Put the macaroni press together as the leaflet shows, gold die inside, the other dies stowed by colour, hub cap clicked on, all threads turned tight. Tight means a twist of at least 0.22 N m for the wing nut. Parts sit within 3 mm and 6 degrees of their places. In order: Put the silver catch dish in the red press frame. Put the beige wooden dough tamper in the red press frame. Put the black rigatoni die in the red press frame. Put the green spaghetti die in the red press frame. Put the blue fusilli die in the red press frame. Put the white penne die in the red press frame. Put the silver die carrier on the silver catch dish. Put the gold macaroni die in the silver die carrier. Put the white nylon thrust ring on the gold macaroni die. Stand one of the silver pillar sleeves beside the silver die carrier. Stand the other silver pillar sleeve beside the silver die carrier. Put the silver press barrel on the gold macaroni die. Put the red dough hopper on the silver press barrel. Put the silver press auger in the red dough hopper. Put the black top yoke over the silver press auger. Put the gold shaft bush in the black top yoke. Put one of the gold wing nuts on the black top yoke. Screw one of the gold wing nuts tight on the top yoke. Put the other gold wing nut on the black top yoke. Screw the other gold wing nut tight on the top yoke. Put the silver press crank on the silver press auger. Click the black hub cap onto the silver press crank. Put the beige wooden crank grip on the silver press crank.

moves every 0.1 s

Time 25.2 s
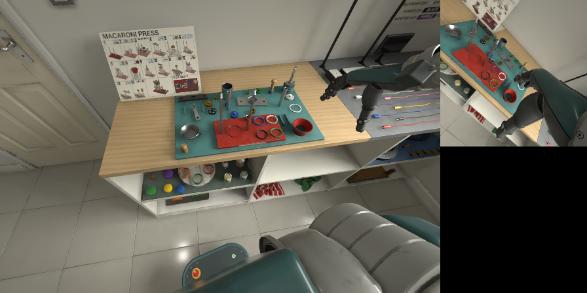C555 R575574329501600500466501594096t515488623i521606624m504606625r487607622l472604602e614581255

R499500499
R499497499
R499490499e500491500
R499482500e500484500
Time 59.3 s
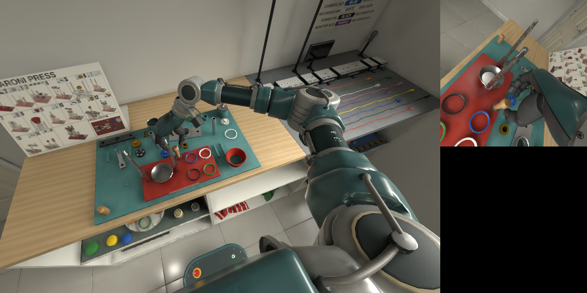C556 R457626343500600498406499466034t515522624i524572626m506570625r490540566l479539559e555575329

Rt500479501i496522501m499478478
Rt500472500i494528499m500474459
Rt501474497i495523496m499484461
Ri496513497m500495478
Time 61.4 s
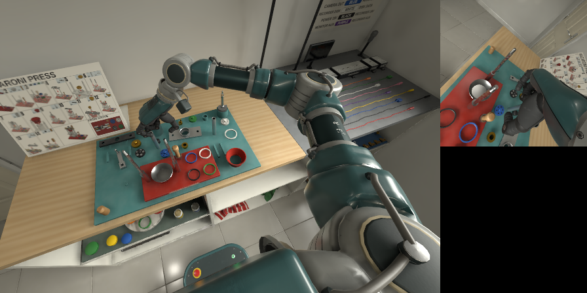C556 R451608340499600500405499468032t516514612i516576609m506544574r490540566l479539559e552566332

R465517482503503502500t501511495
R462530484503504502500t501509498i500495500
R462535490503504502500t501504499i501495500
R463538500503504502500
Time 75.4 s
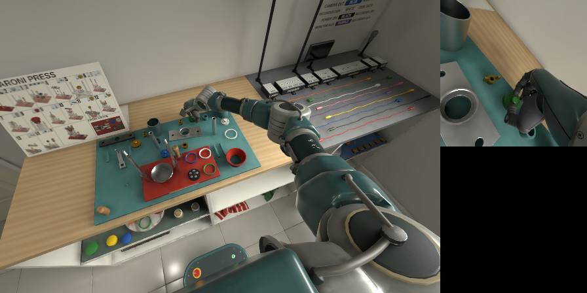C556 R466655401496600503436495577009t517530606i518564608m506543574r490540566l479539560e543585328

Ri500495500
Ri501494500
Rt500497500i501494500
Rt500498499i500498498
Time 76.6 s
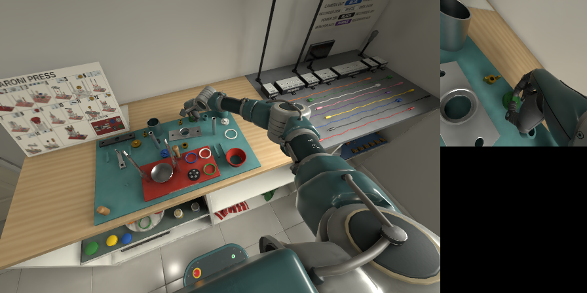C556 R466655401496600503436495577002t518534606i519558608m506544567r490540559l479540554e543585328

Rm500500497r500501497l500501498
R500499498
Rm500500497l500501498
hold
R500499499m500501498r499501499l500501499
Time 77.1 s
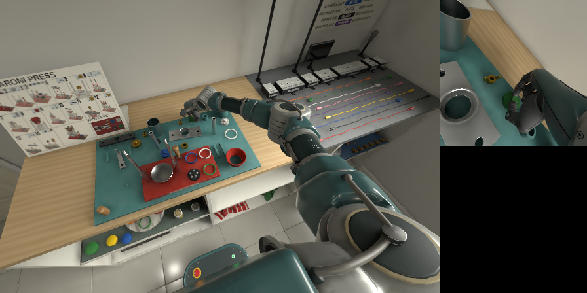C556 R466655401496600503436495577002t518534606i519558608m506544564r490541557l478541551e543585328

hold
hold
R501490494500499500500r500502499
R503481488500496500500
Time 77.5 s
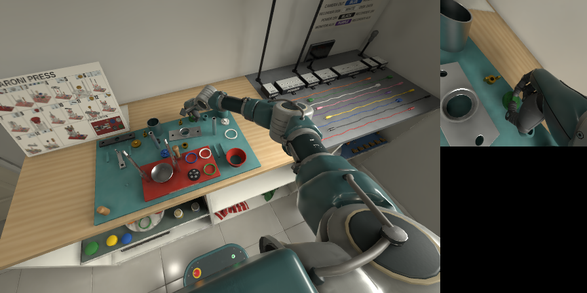C556 R467652399496600503435495576003t518534606i519558608m506544563r490543556l478542551e545584328

R508477474500485500500e528487501
R513480460500474499500
R516484451500468500500
R516490447499466500500
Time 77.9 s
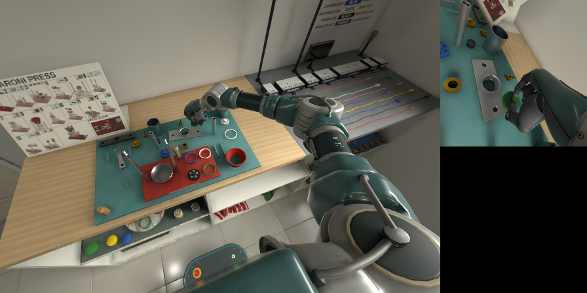C556 R472645383495600503412495547003t518534606i519558608m506544563r490543556l478542551e559579326

R516495445499466500500
R516497445499466500500
R517499445499465500500
R517498445499465500500e518501491
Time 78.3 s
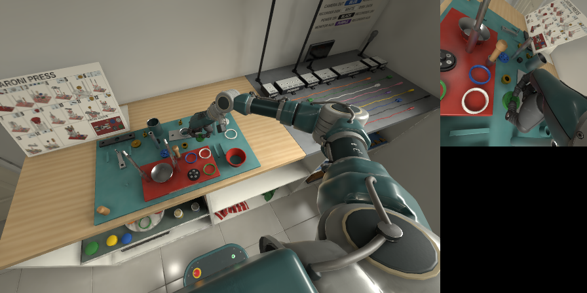C556 R479643361495600500400495499003t518534606i519558608m506544563r490543556l478542551e571580321

R516498445499465500500e515500492
R516499445499466500500e512500493
R516501446499467500500e510501494
R515502450499468500500
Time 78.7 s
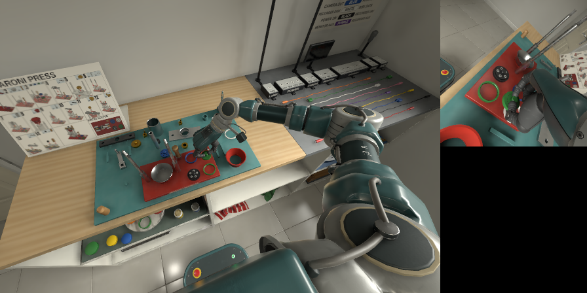C556 R485643339495600498412495452003t518534606i519558608m506544563r490543556l478542551e577579318

R512507462499475500500
R507511475499484499500
R503509488499492499500
hold
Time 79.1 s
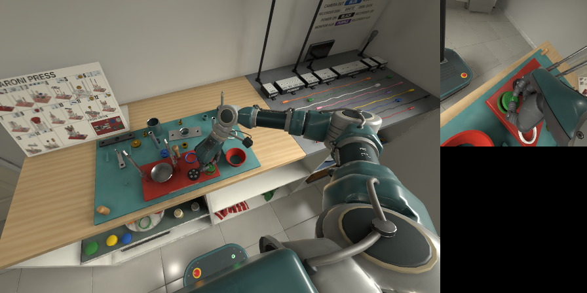C556 R488646330496600496424494435003t518534606i519558608m506544563r490543556l478542551e578581317

hold
hold
R499500498
R499503498501500501500
R499505498501500502500
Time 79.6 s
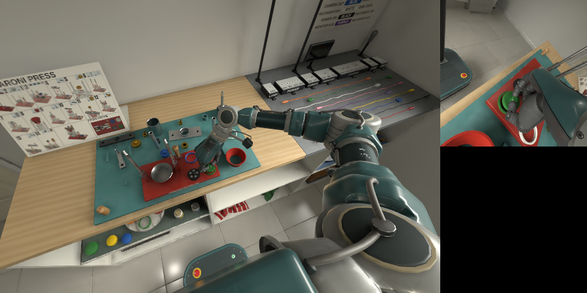C556 R488647330495600497424494435003t518534606i519558608m506544563r490543556l478542551e578582317

R499505499
R499504499
R499504499
R500504499
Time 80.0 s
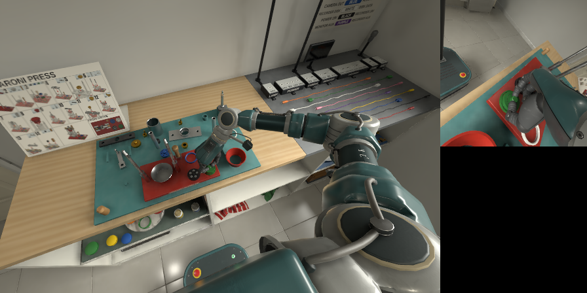C556 R488649330494600497424493435003t518534606i519558608m506544563r490543556l478542551e578583317

R500505499
R500504499
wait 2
Rt500503499i500496498
Rt500500501i500499500
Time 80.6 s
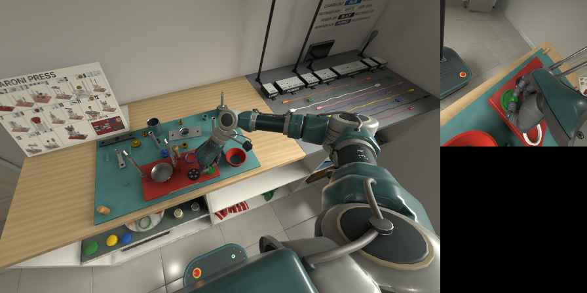C556 R488650330494600497424493435004t518533606i518559608m506544563r490543556l478542551e577583317

Rt500499500i500501500
Rt500498500i500502500
Rt500497501i500502500
Rt500496501i500503500
Rt500493502i499507500m500499504r500498504l500499503
Rt500492502i499508500m500498507r500499503
Rt499493501i499504500m500498507r500498507l501498506
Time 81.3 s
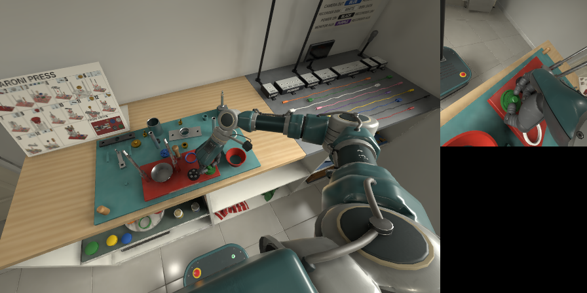C556 R488650330494600497424493435010t518529606i518565608m506544565r490542558l478541553e577583317

Rt499494501m500500506r500500504l500499503
R500500499t499499501i500499500m500501505r500499506l501499505
Rt500501500i500498499
R499497499t501505499i501496498m500501499r500499500l501500500
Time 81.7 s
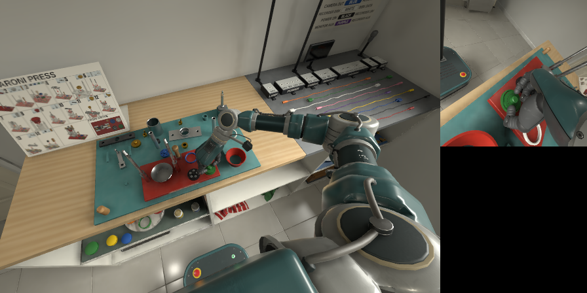C556 R488650330494600497424494435014t517526606i517567608m506543574r490541565l479539559e577583317

R499492499t501507498i501493497m500500497r500500497l501500497
R495484505501499501500i501495498m500500497
R490479514503498502500t500498501i500503502m500500502r500500502l500500502
R484474522505498503500i499505503m500500502r500500502l500500502e488490511
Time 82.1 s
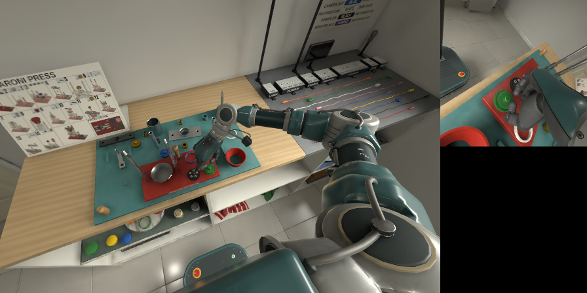C556 R486645333493600499425494434006t518532605i518562606m506543571r490540563l479539557e576582318

R479471528505497504500i499504502m500500502r500500502
R476469530505496505500m500500502r500500502l500500501
R475470531505497505500
R471471528506497505500r500500501
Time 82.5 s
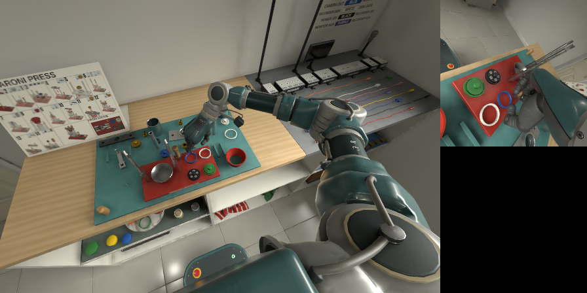C556 R477632346486599505428493430012t518528606i517566608m506543574r490540566l479539559e568578323

R465474523506497505500
R459480515506497505500e467494513
R454487507505497505500e465496511
R452496499505497505500
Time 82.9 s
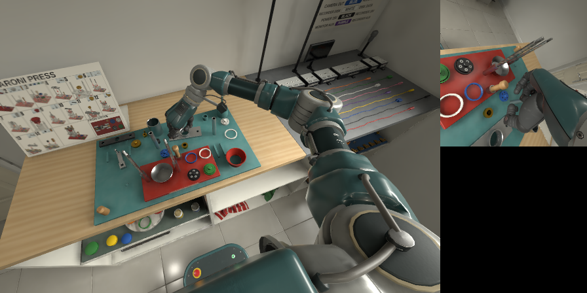C556 R460624354478597512432494427012t518528606i517566608m506543574r490540566l479539559e555576329

R452506494506497506500
R459519492506497506500
R469533492505497506500
R479542494505497505500
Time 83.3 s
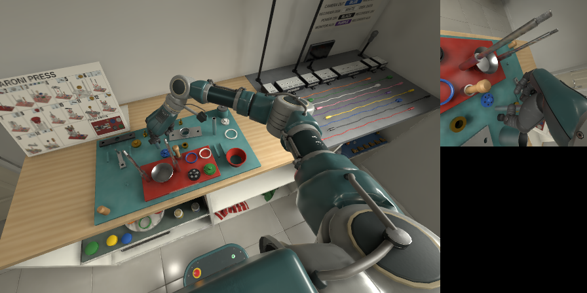C556 R444629352471594517436494424012t518528606i517566608m506543574r490540566l479539559e542582329

R488543496504498504500e488520492
R494536497
R498525498501500501500
R500514499
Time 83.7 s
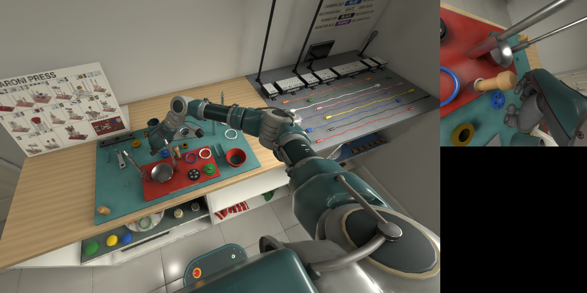C556 R439647351466592520438494422012t518528606i517566608m506543574r490540566l479539559e538590326

R500505499
hold
hold
hold
R500504498t500501500i500499499
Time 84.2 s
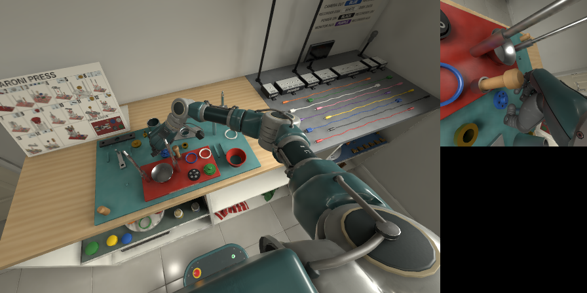C556 R439648352466592520438494422012t518528606i517566608m506543574r490540566l479539559e538590326

R500509498t500503499i501496498m500500498r500500498l500500499
R499512498t500501500i500499500m500501500r500500499l501500500
R499511498t500503499i500497499m500500499r500500499l500500499
R500509498t500500501i500500501m500500501r500500501l500500501
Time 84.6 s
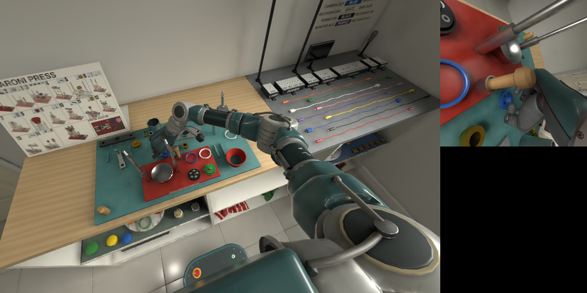C556 R439653351466592520438494422009t518530606i518564607m506544573r490540565l479539559e537593325

R500505499t500501500i500498500
Rt500499501i500501501
hold
Rt500502501i500498501
Rt500504500i500495500
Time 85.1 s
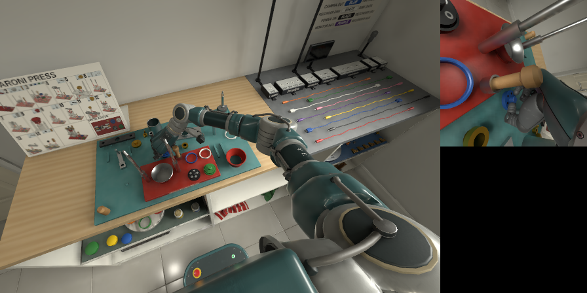C556 R439654351466592520438494422007t518531606i518563608m506543574r490540566l478539560e537593324

Rt500504500
Rt500502500i501495500
Rt500498500i501495500
Rt500498500i500499500
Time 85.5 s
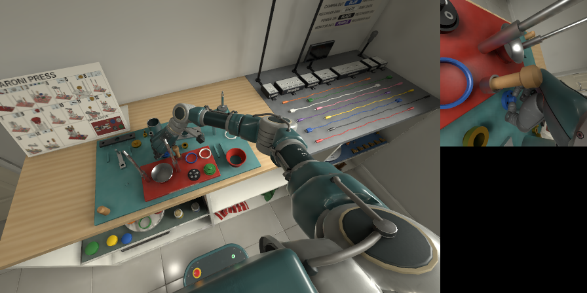C556 R439654351466592520438494422004t517532607i519558608m506543574r490540566l478539560e537593324

Rt500502498i500498498m500500499r500500499l500500499
Rt501506497i501497497m500500497r500500497l501500497
Rt501507497i501494496
Rt501504499i501495498m500500497r500500497l501501497
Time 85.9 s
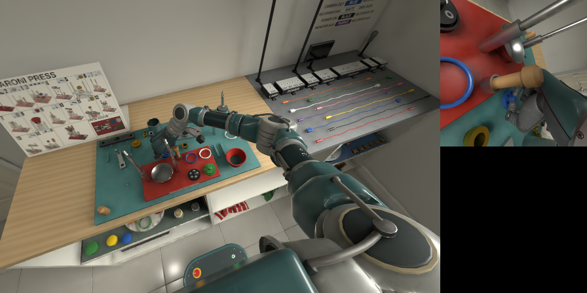C556 R439654351466592520438494422002t518534605i519558607m506543571r490540563l479539557e537593324

Rt500502500i500496499m500500497r500500497l501500498
Rt500501500i501497499m500500497r500500497l500500498
Rm500500497r500500497l500500498
Rm500500497r500501498
Rm500501498l500501499
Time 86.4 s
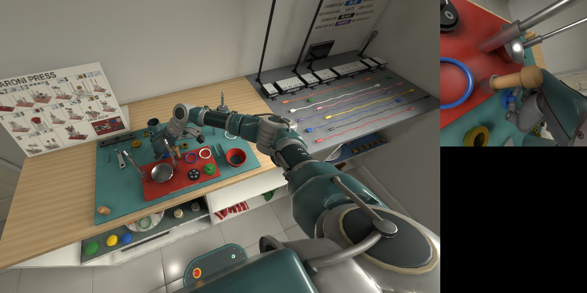C556 R439654351466592520438494422002t518534606i519558608m506543566r490541559l479540554e537593324

R499501499
hold
Rt500502499r499501499
Ri500496498m500500499l500501499
Rt500503499i500495498m500500498r500501498
Rt500504498i501494497r500501498l500501498
R499496499t500505498i501493497m500501498
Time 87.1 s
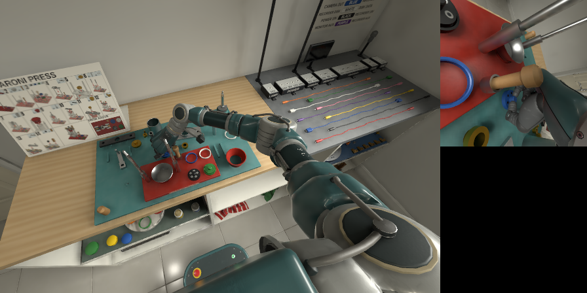C556 R439654351466592520438494422002t518534606i519558607m506544564r490542557l478542552e537593324

R500488499r500501499
R501475500500499500500t500504498i501494497r500501499
R503462501500497500500t500502499i501496498e506482509
R506454503500492500500t500501499i501497498m500499501r500500501e504477511
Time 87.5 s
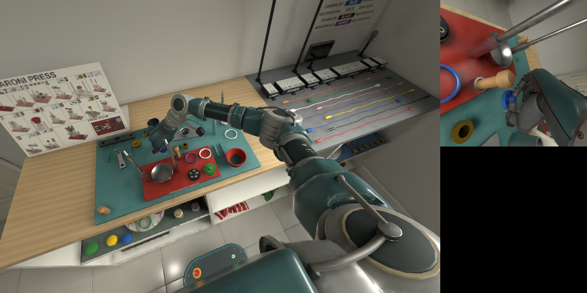C556 R440642352465592519440494420003t518534606i519558608m506545563r490543556l478542551e539589326

R511451507500484500500m500499502r500499501l501499501e498475511
R519458512500479500500r500499502
R527471516500479500500t500502499i501495498r500500501
R534488515500480499500t500503499m500500499r500500499
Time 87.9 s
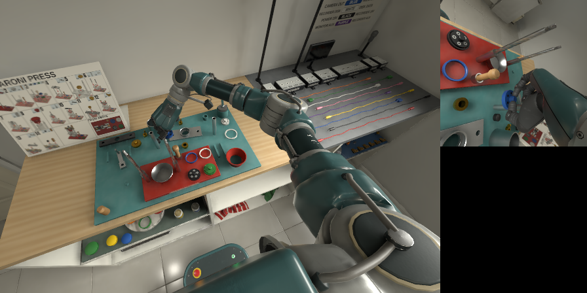C556 R449626357461591509465494406003t518534606i519558608m506544565r490542558l479541552e539580330

R538502509500480499500t500504498i501494497l500501499
R535514495499480499500t500505498m500501498r499501498
R529524479499478500500i500493496
R523530468500477499500e508511495
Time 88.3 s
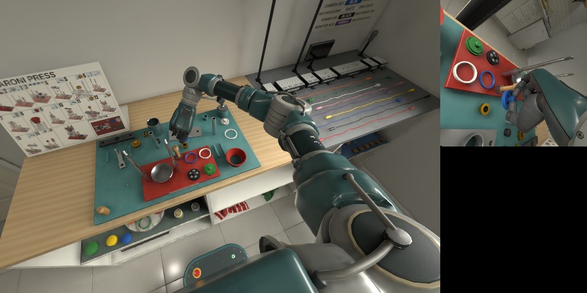C556 R463633352459591497495494400003t517534606i518558608m506545563r490543556l478542551e541581329

R518532465500478499500i501493497e505510495
R513529471500482499500t501506497
R508525481500487500500
R504517490500492500500t500505498i501494497
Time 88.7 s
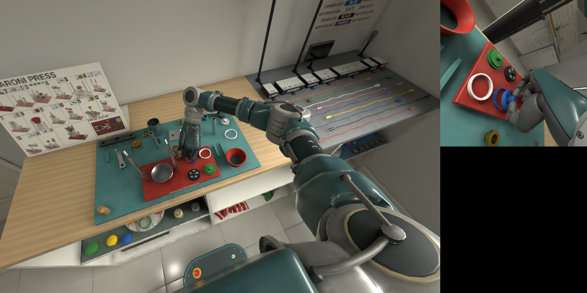C556 R468645342461591488519495402003t518534606i518558608m506545563r489543556l478542551e543585328

Rt500502499i501496498
R499501498m500499502r500499501l500499501
R499500498500500499500r500499502
Rm500499502l501499502
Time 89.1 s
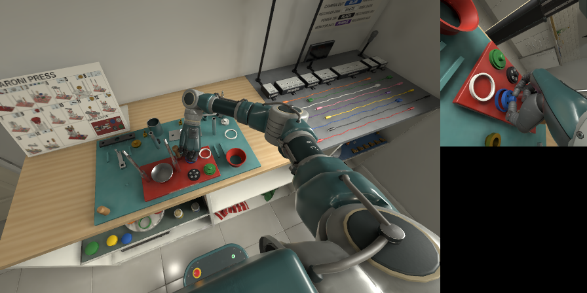C556 R468646342462592487520494402003t517534606i519558608m506544565r490542558l478541552e542586327

R500500499
R500501499499500499500
R500503498
R500504498
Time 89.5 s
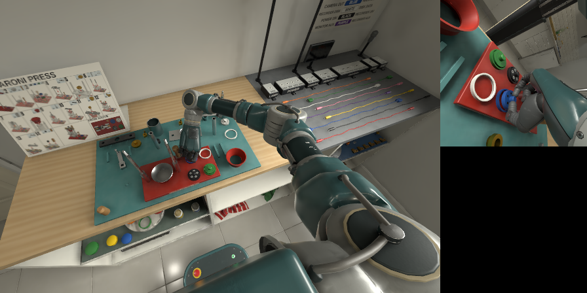C556 R468647341463592486520493402002t517534606i519558608m506544565r490542558l479541553e541587327

R500504499
R500504499
R499505499
R499505499
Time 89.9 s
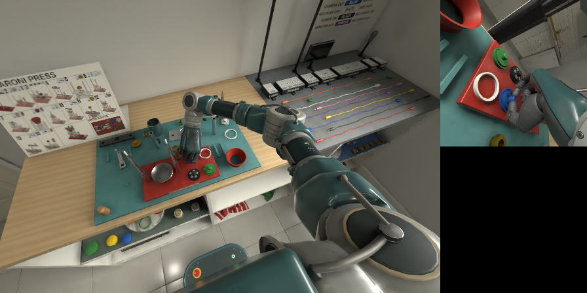C556 R468650342463592486520493402002t517534606i519558608m506544565r490542558l479541553e541588327

hold
R500501498
Rt501503499i501495498
Rt501504498r500500499l500501499
Rt501505498i501494497m500501499
Rt501506498i501493497m500501498r500501498l500501498
Rt501507497i501492496e498511495
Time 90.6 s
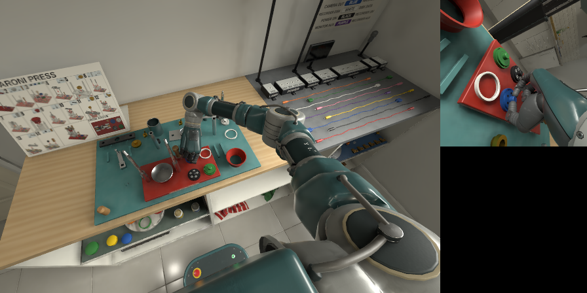C556 R468650342463592486520493402003t518534606i519558608m506545564r490543557l478542551e540588327

R499501498e496519491
Re495522489
R498500499e494520488
Re492519488
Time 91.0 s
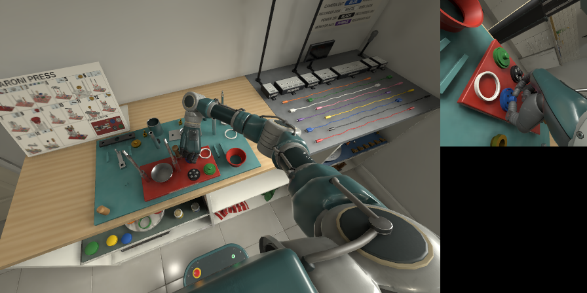C556 R468650342463592486520493402003t518534606i518558608m506545563r490543556l478542551e539596323

Re491518488
R499500499501500500500e491517489
Re493511492
hold
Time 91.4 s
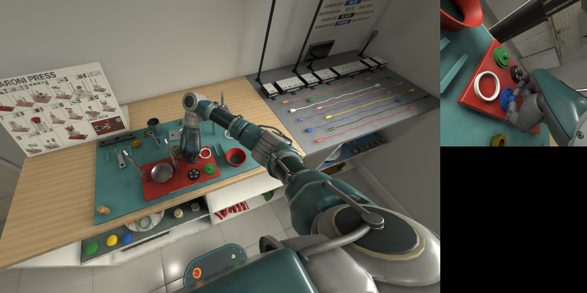C556 R468650342463592486520493402003t518534606i518558608m506545563r490543556l478542551e536602318

Rt500505498i501494497r500500499
Rt500506498i501493497
Rt500506497i501493496
Rt500505498i501494497
Rt500502499i500498499
Rt500499500i500501500e501497503
R499499498t500498500i500501500
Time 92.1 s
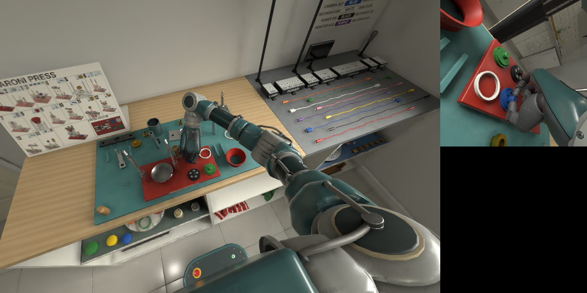C556 R468650342463592486520494402003t518534606i518559608m506545563r490543556l478542551e536602319

Rt500497501i500502500
Rt500497501i500502500
Rt500495500i499506500m500500501r500500501l500500501
Rt500495500i499506500m500499505r500499504l500498504
